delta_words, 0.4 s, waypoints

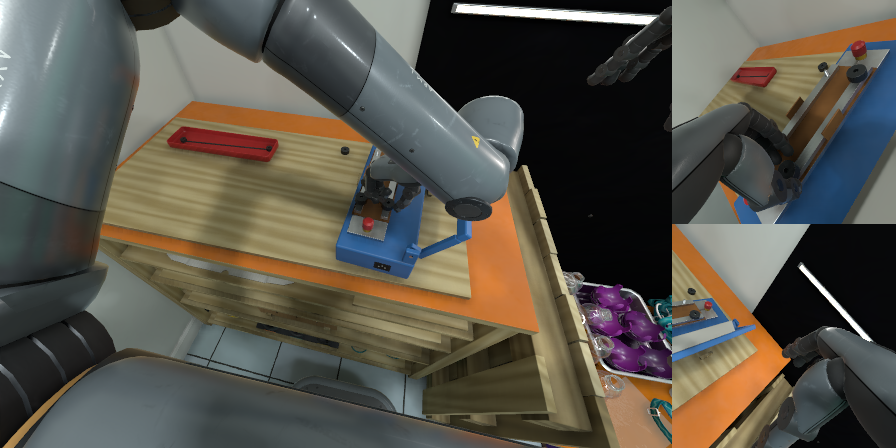R 389 161 330, 0 100 0, -6 0 100, 96, tips 17 -13 122, 29 106 123, 6 107 125, -18 107 121. L 102 368 338, 0 100 1, 75 0 -66, 27, tips 17 -25 123, 25 -69 125, 6 -69 125, -13 -40 67. Base. Camera 481, 0 80 60, 100 0 0

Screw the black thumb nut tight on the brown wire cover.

R left 1 tipaway 0t500500500i500500500m500500500r500500500 L right 1 down 1 near 2 tipnear 1 ccw 11t500500500i500501500m500501500r500500499 B500500500
